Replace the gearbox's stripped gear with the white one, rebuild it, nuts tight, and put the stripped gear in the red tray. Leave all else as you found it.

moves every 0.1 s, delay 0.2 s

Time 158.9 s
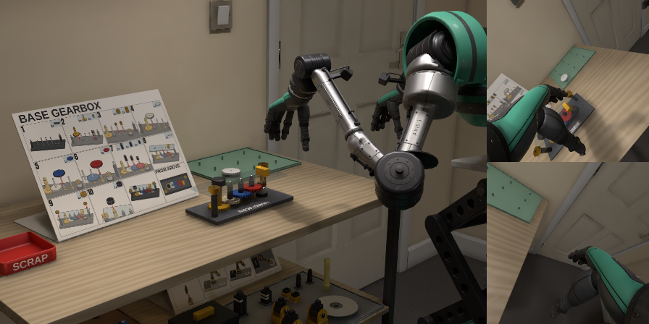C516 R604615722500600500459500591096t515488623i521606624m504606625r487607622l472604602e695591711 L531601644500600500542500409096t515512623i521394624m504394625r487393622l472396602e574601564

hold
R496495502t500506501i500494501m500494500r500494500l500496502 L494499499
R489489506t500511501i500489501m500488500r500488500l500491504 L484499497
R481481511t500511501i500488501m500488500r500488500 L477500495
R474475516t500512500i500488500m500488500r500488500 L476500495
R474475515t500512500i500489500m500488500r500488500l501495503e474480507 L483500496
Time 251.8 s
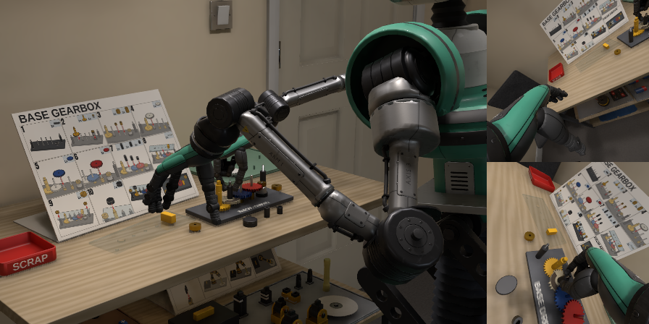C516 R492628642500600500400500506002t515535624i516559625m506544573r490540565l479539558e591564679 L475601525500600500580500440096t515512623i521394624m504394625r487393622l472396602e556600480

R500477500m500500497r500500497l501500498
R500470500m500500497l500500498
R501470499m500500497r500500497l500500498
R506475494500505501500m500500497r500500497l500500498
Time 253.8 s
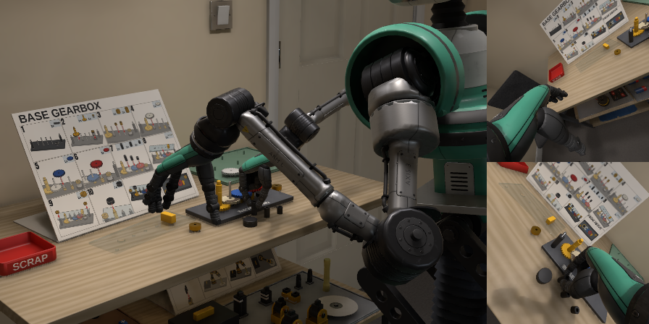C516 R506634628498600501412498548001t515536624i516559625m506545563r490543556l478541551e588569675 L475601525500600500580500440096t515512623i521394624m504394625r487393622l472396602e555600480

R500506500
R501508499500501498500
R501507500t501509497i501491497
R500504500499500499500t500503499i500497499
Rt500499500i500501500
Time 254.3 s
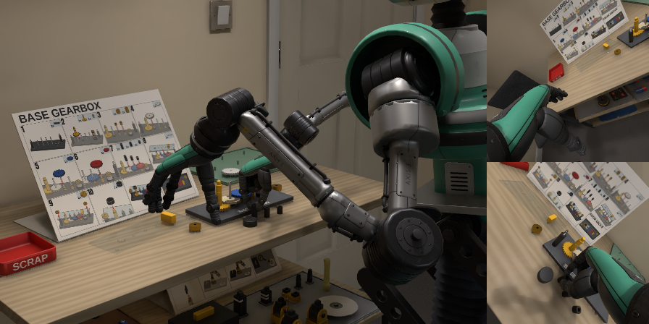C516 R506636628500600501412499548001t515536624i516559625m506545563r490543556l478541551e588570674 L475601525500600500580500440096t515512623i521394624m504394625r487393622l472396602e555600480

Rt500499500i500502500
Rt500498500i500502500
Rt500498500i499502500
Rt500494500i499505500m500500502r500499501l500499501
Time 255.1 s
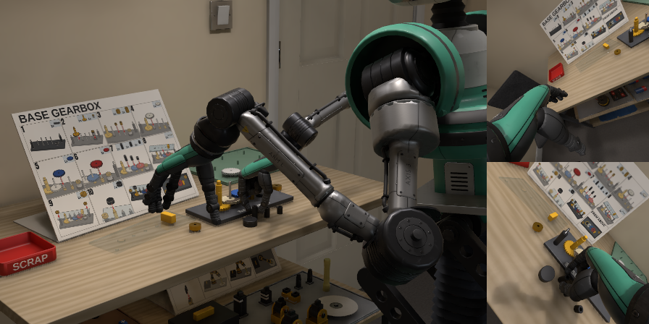C516 R506637628500600500412500548013t515528624i515566625m507545565r490542558l478540554e588570675 L475601525500600500580500440096t515512623i521394624m504394625r487393622l472396602e555600480

R500490500m500500505r500498503l501499504
R500479500r500499503l500500502
R500466500e499483505
R500459503t501497500i500503500m500500501r500500502l500500501e500479506
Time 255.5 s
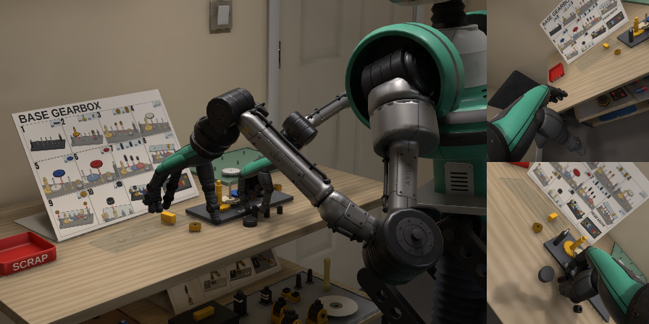C516 R506634628500600500412500548013t515527624i515567625m507543572r490539563l479539558e588569675 L475601525500600500580500440096t515512623i521394624m504394625r487393622l472396602e555600480

R500458513501499500500t501491500i500509500r500501502e506478510
R499464525500498500500t500486500i500514500
R498477539500496499500t500483500i500516500
R498490547500495499500
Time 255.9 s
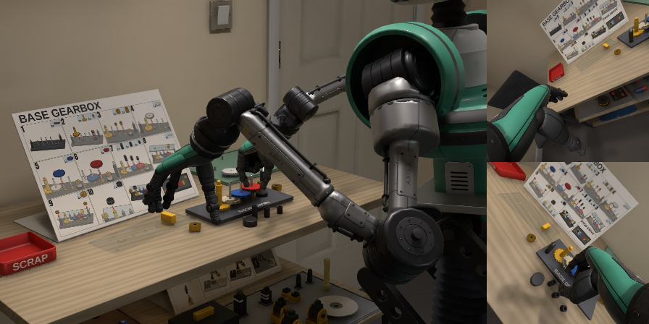C516 R506617633500600500412500547024t515520624i515575625m507543574r490540566l478539560e591560679 L475601525500600500580500440096t515512623i521394624m504394625r487393622l472396602e556599480

R498500548500495500500
R498506542500496501500
R499514526e513501506
R499519511500499500500
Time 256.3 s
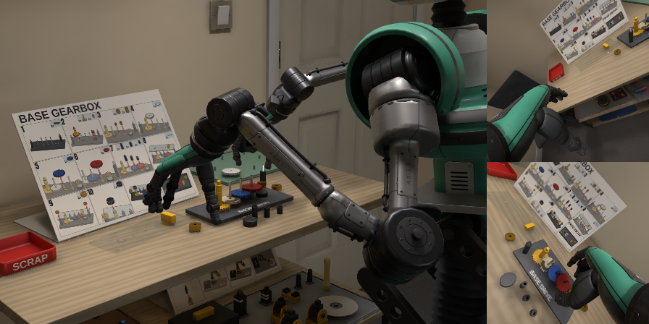C516 R506615649500600500409500541041t515508624i515585625m507543574r490540566l478539560e601559685 L475601525500600500580500440096t515512623i521394624m504394625r487393622l472396602e556600480

R500514502
hold
hold
hold
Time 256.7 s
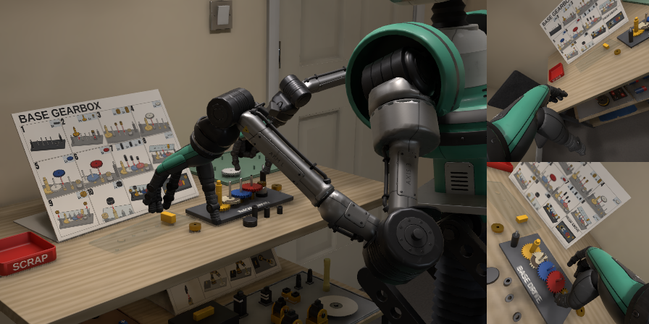C516 R505621654500600500408500540042t515508624i515585625m507543574r490540566l478539560e602560686 L475601525500600500580500440096t515512623i521394624m504394625r487393622l472396602e556600480

R499508500
R499516500
R499520500
R500518500
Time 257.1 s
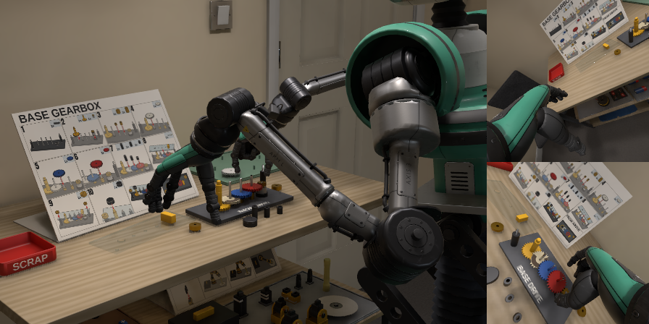C516 R505624654500600500408500540042t515508624i515585625m507543574r490540566l478539560e602561685 L475601525500600500580500440096t515512623i521394624m504394625r487393622l472396602e556600480

R500517500
R500515500
R500509500
hold
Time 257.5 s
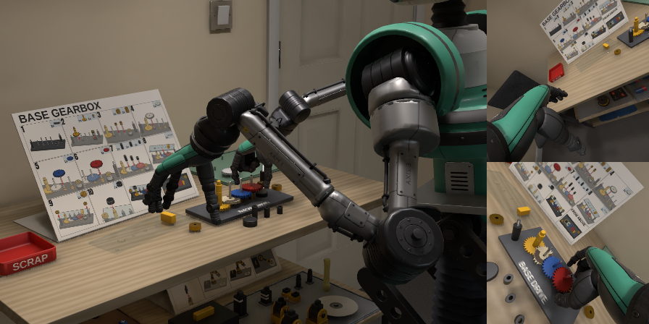C516 R505632654500600500408500540042t515508624i515585625m507543574r490540566l478539560e601565684 L475601525500600500580500440096t515512623i521394624m504394625r487393622l472396602e556600480

hold
Rt500505500i500497500
Rt500507500i500495500
Ri500495500
Rt500504500i500495500
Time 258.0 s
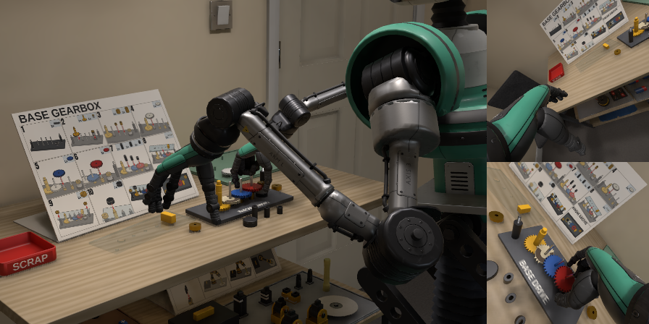C516 R505632654500600500408500540037t515511624i515583625m507543574r490540566l478539560e601565684 L475601525500600500580500440096t515512623i521394624m504394625r487393622l472396602e556600480

Rt500503500i500495500
Rt500503500i500495500
Rt500503500i500495500
hold
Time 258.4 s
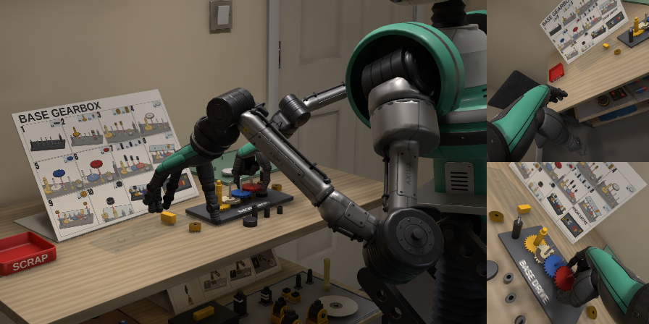C516 R505632654500600500408500540030t515515624i515577625m507543574r490540566l478539560e601565684 L475601525500600500580500440096t515512623i521394624m504394625r487393622l472396602e556600480

Rt501510499i501490499m500500498r500500498l500500498
Rt501516497i501484497m500500497r500500497l501500497
R500498499t501517497i502484497
R500489499t501518497i502481496m500500497r500500497l501501497
R500479500m500500497r500500497e501489503
